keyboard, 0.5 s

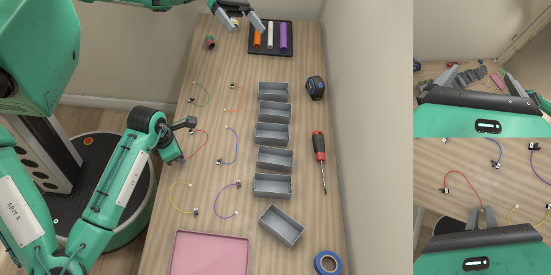R -83 801 484, 30 95 12, 38 -1 -92, 18. L 102 546 733, 48 18 -86, -75 -42 -50, 110. Camera 828, -1 82 57, 100 1 0

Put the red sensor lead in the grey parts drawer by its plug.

R> f7
